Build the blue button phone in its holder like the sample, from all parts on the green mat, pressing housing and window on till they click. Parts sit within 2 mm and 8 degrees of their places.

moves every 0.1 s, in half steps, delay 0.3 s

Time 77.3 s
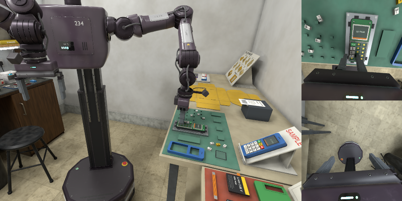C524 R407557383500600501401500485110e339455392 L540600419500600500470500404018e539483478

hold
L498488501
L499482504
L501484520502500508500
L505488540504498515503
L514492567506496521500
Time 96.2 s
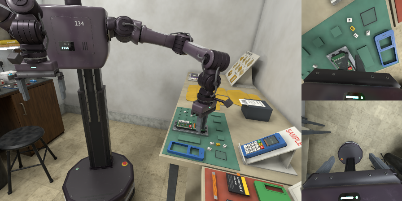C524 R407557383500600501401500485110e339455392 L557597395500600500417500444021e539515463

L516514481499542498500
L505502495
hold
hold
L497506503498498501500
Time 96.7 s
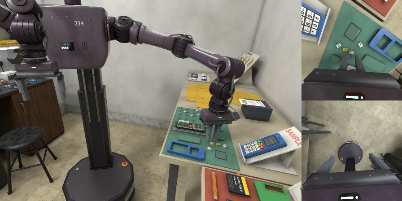C524 R407557383500600501401500485110e339455392 L565601386500600500401500490021e538516452

L496512501
L496512501
L496508501
hold
hold
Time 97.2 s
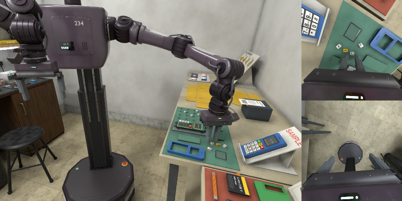C524 R407557383500600501401500485110e339455392 L564603386500600499401500489021e537517453

L499496502500500500490
L499498502
hold
hold
hold
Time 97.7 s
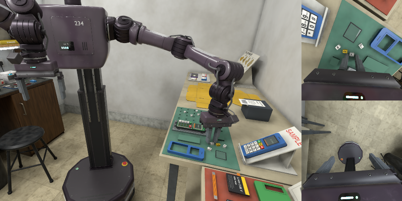C524 R407557383500600501401500485110e339455392 L564604386500600500401500489021e537517452

hold
L497496503500500500497
L497496503500500500506
hold
L499498502
hold
L497496503
L497488503
L495478505500494500500
L485468514500474500500
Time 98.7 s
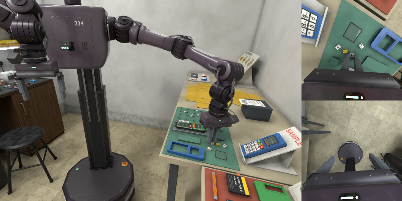C524 R407557383500600501401500485110e339455392 L564604386500600500401500489014e537517452

L469464531500450500500e513474538
L451468555500428500500e517462562
L437478573500416500500e515454575
L430488577500410500500
L432496575501410502500
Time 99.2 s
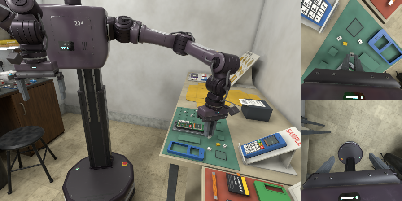C524 R407557383500600501401500485110e339455392 L558596392500600500410500456014e540511462

L446504559501420502500
L464508541501436502500
L481508520500464500500
L492502508500488500500
hold
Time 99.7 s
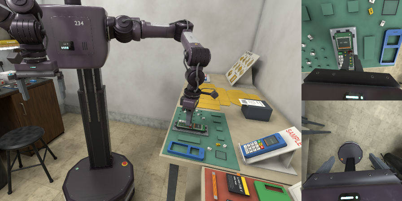C524 R407557383500600501401500485110e339455392 L543596409500600500465500406014e541498477

hold
L498504501
L498512501
L499514502
L499510502
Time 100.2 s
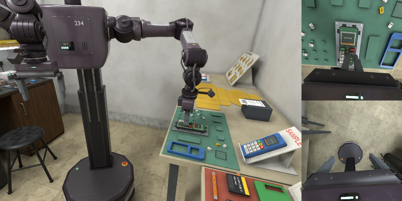C524 R407557383500600501401500485110e339455392 L542597410500600500470500405014e541497477

hold
hold
hold
L498498501500500500515
L498498501500500500504
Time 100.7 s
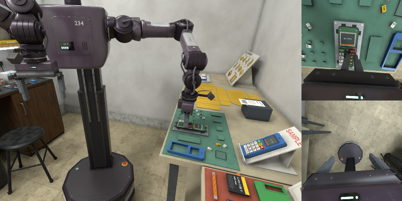C524 R407557383500600501401500485110e339455392 L542599410500600500470500405014e541498477

hold
hold
hold
hold
hold
hold
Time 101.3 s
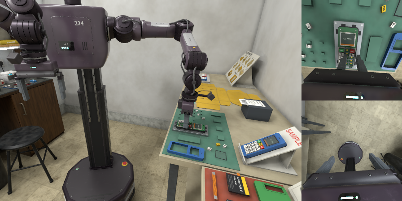C524 R407557383500600501401500485110e339455392 L542600410500600500470500405019e541498477

L499490502
L500482506
L506482523500504500500
L516488543500508500503
L529494573500508500500
L539498597500510500500
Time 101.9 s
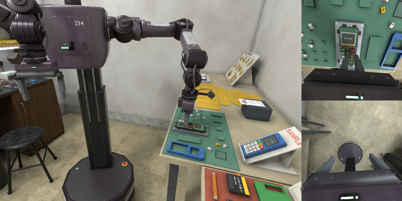C524 R407557383500600501401500485110e339455392 L543597412500600500469500405018e541496479

L544504606498512501500
L541510603498512501500
L533516582500510500500
L522520556500508500500
L510514530
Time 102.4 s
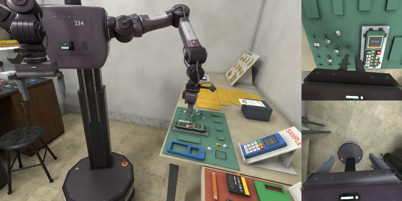C524 R407557383500600501401500485110e339455392 L553598436500600500460500409021e535478489

hold
hold
hold
hold
L498504501499502498500
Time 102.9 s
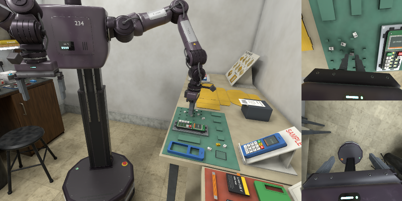C524 R407557383500600501401500485110e339455392 L557601444500600500456500410021e534476490

L498512501
L499512502
L499508502
hold
hold
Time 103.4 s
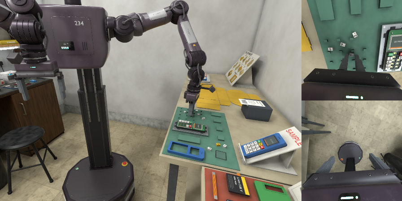C524 R407557383500600501401500485110e339455392 L557603444500600500456500410021e535477489

L498498501500500500490
hold
hold
hold
hold
L497498503
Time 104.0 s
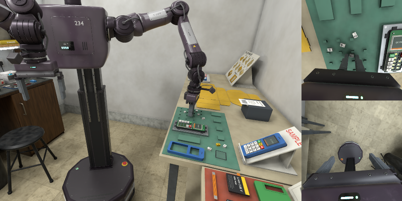C524 R407557383500600501401500485110e339455392 L557604444500600500456500410014e535477489

L497498503500500500497
L499498502500500500497
L498498501500500500497
L498498501500500500506
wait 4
L499488502
L496478499
L486468481500496500500
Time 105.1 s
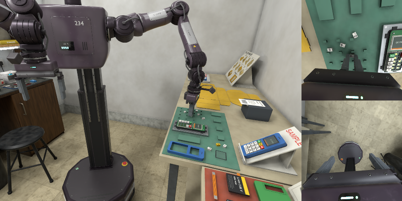C524 R407557383500600501401500485110e339455392 L557604444500600500456500410014e535477489

L476464459500492500500
L462468432500490500500
L450480410500490500500
L448490400500488500500
L448498402500488500500
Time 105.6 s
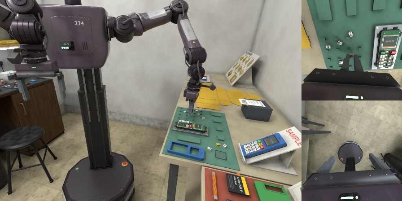C524 R407557383500600501401500485110e339455392 L553597437500600500459500409014e535477489

L458504422500490500500
L469508448500492500500
L483504476
hold
hold
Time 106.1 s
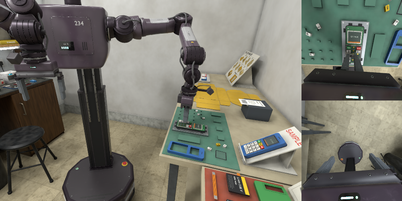C524 R407557383500600501401500485110e339455392 L541596412500600500469500405014e541495479

hold
L498500501
hold
L498502501
L499508502
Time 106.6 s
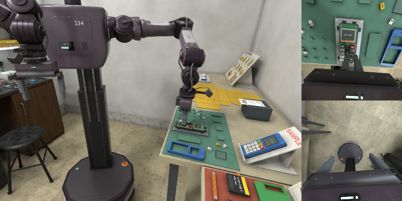C524 R407557383500600501401500485110e339455392 L540597411500600500470500405014e541496478

L499512502
L499510502
L499506502
hold
hold
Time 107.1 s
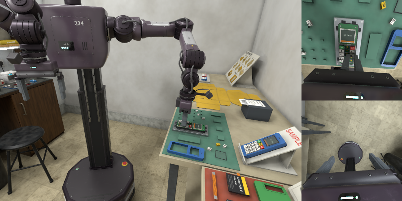C524 R407557383500600501401500485110e339455392 L540599410500600500470500405014e541497477

hold
L499500502500498500514
L499500502500498500504
hold
hold
hold
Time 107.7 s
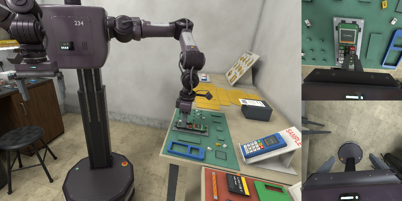C524 R407557383500600501401500485110e340455392 L540599410500600500470500405014e541497477

hold
hold
hold
L496488501
L499482504500502500500
L509484516500508500500
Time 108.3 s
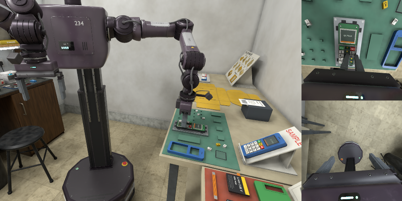C524 R407557383500600501401500485110e339455392 L540600411500600500470500404018e541497477

L520488534500514500503
L537492558500518500500
L552496577499522498500e487444535
L562500591500524500500e483444538
L567502598500526500500e481446530
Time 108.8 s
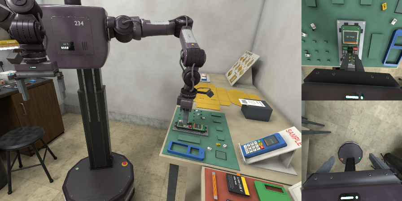C524 R407557383500600501401500485110e339455392 L544597415500600500463500407018e540489482

L565504594500526500500e483456521
L558510583500522500500
L544514562500520500500
L526516543499516498500
L512510522499508498500
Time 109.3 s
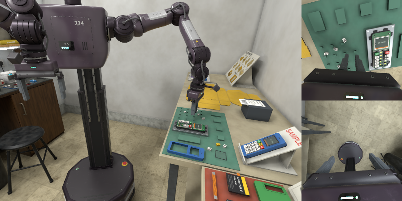C524 R407557383500600501401500485110e339455392 L561598440500600500443500418021e535476489

hold
L497498503500500500500
L496498501
hold
hold
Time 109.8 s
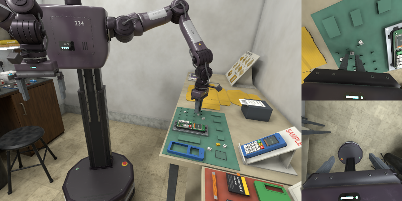C524 R407557383500600501401500485110e339455392 L567601448500600500435500424021e535475489

L499500502
L498500501
hold
hold
hold
L499506502
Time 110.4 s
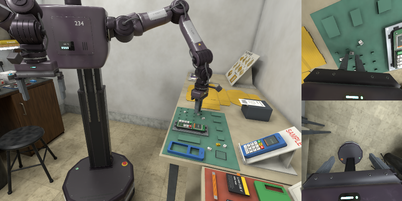C524 R407557383500600501401500485110e339455392 L566601447500600500435500424021e535476489

L499512502500498500500
L497512503
L496508501
hold
hold
L499498502498500501490
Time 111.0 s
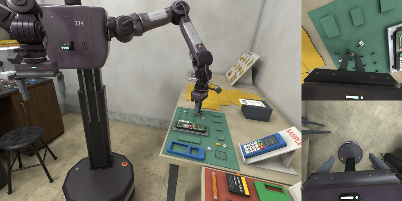C524 R407557383500600501401500485110e339455392 L566604448500600500436500423021e536477488

hold
hold
hold
hold
hold
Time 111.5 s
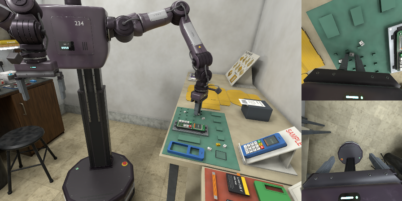C524 R407557383500600501401500485110e339455392 L566604448500600499436499423013e536477488

L498488501500500500497
L496478499500498500506
L486470487500494500500
L472468473502488499500
L453470449501482498500
L435478429500478500500
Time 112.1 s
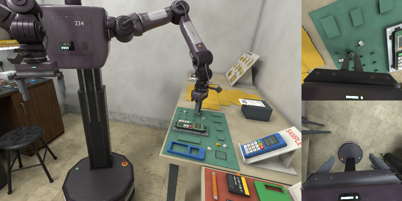C524 R407557383500600501401500485110e339455392 L566601447500600500437499422014e535475489

L423486416500476500500
L419492410500476500500
L422498414500476500500
L429502422500478500500
L447506442500482500500
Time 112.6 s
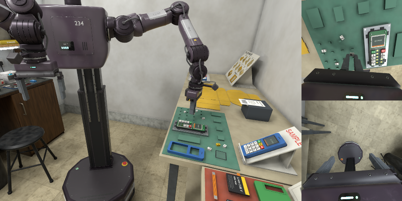C524 R407557383500600501401500485110e339455392 L551595429500600500453500412014e537482486

L463508463498484501500
L481504483
L493500496
L499498502500500500500
L499498502
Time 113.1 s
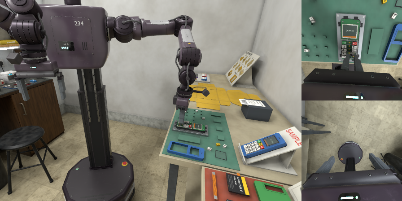C524 R407557383500600501401500485110e339455392 L536597412500600500470500405014e541495479

hold
hold
L499504502
L499510502
L497512503
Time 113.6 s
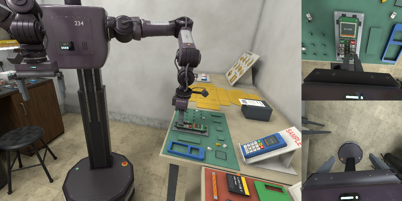C524 R407557383500600501401500485110e339455392 L536597412500600500470500405014e541495478

L496510501
hold
L499500502
L499500502500498500500
hold
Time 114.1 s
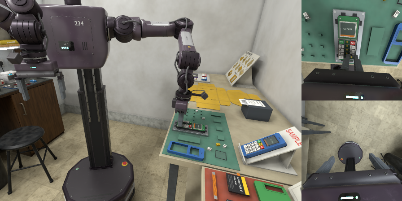C524 R407557383500600501401500485110e339455392 L536600412500600500470500405014e541497478

hold
L499500502500500500514
L499500502500500500504
hold
hold
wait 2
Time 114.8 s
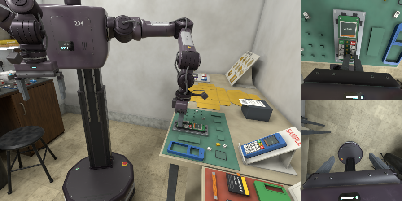C524 R407557383500600501401500485110e340455392 L536600412500600500470500405014e541497478

hold
L496488501
L498480501500498500500
L503482497500478500500
L510490493500456500503
L520496484500442500500
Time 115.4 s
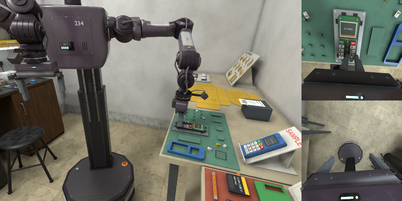C524 R407557383500600501401500485110e339455392 L536599412500600500471500404018e541496478

L528496476500432500500
L537496469500422500500
L544496463499414498500
L549498459499410498500
L552498456500406500500
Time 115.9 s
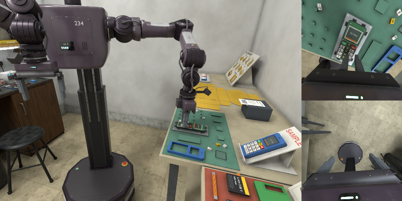C524 R407557383500600501401500485110e339455392 L542597407499600500520500402021e541501475

L556500455500402500500e493546446
L558502453500402500500
L556502453499404498500e488532433
L552504456502404499500e484518426
L551502459499408498500e483512424
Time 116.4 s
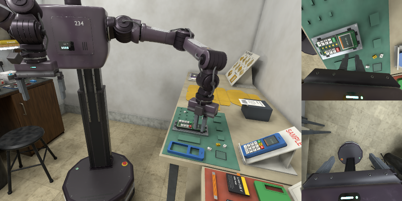C524 R407557383500600501401500485110e339455392 L557597395499600500589500454021e540512463

L548502462499414498500
L541506468499418498500
L532508474499426498500
L522510483499436498500
L512510490499448498500
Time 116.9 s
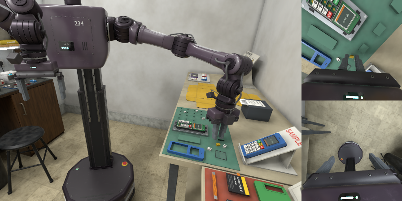C524 R407557383500600501401500485110e339455392 L572599383499600500592501538021e535516443

L503504497499470498500
hold
L497498505
hold
hold
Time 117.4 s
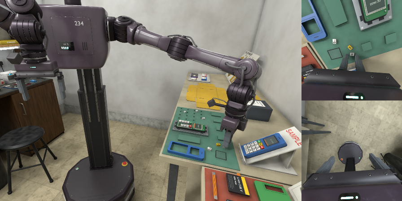C524 R407557383500600501401500485110e339455392 L577601379500600500565500576021e531516435

L495502504
L495508505
L495510505
L495506504
L495502504
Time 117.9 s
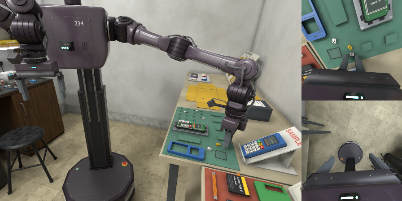C524 R407557383500600501401500485110e339455392 L577602379500600500566500576021e531517435

hold
hold
L495496504500500500490
hold
hold
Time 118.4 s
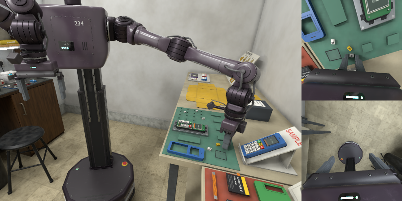C524 R407557383500600501401500485110e339455392 L577604379500600500566500575021e530517434

hold
hold
hold
L495498504500500500497
L495498504500500500506
L495496504
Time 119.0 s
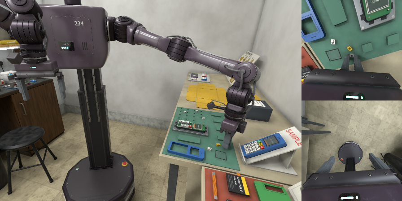C524 R407557383500600501401500485110e339455392 L577604379500600500566500575014e530517434

hold
hold
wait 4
L493496506
L492494508
hold
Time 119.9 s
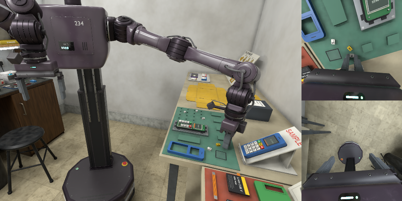C524 R407557383500600501401500485110e339455392 L577604379500600500566500575014e530517434

hold
hold
L496488501
L495478504500504500500
L490476509500522500500
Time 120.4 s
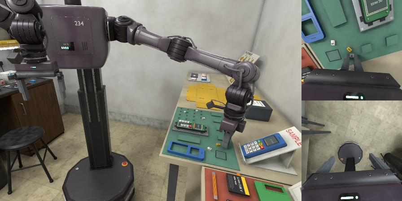C524 R407557383500600501401500485110e339455392 L576604380500600500566500575014e531518435

L483478515500544500500
L475480521498558501500
L464482529498568501500
L454484536500578500500e523484560
L447486542500584500500
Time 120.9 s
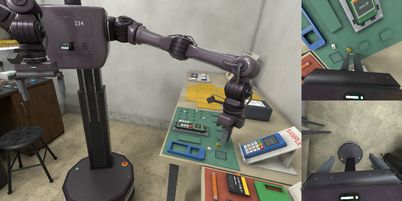C524 R407557383500600501401500485110e339455392 L574598382500600500584500553014e535516443

L442488545500590500500
L439490548500594500500
L437494551502596501500
L435496551501598502500
L435496551500598500500
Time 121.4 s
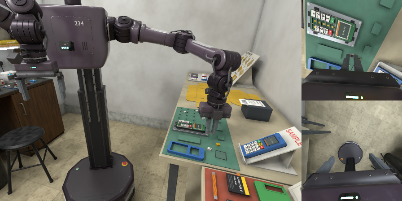C524 R407557383500600501401500485110e339455392 L560595393501600499597499475014e540510462

L437496549500596500500
L442498545500592500500
L447502542500588500500
L454502536501580502500
L462504529501574502500
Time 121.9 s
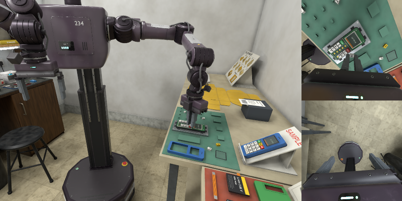C524 R407557383500600501401500485110e339455392 L543595406501600500538500408014e541500475

L473506524500564500500
L483504515500552500500
L490502507500530500500
hold
L499498502
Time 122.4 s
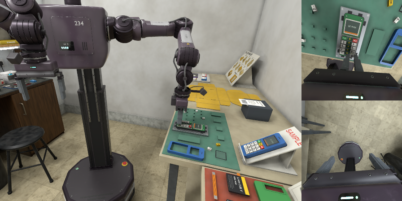C524 R407557383500600501401500485110e340455392 L534597412500600500474500403014e541496479

hold
hold
hold
L500498500
L502498499
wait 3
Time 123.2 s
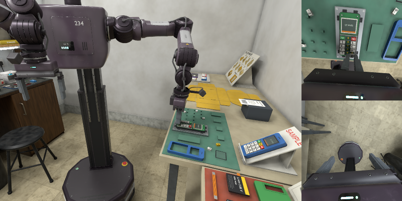C524 R407557383500600501401500485110e339455392 L534597412500600500470500405014e541496479

L496506501
L496512501
L499512502
L499508502
L498504501
hold
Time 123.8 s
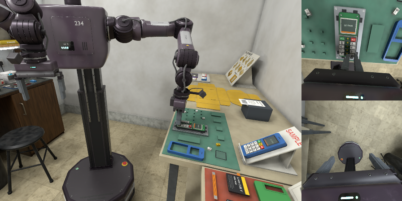C524 R407557383500600501401500485110e339455392 L534599412500600500470500405014e541497478

hold
hold
L498500501500500500514
L498500501500500500504
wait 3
L497500503
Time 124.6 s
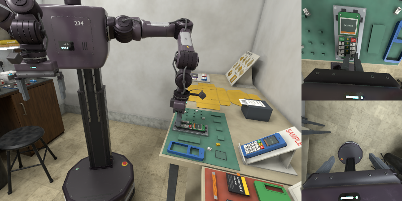C524 R407557383500600501401500485110e340455392 L534599412500600500470500405014e541497478

hold
hold
hold
hold
L499490502
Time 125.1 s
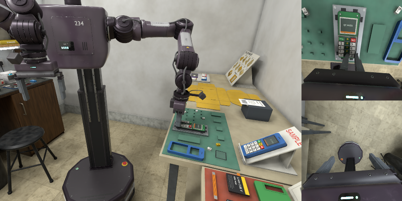C524 R407557383500600501401500485110e339455392 L534600412500600500470500405018e541497478

L502482499498504501500
L513482488498520501500
L528488476500540500503
L550494457500556500500
L570496439499564498500
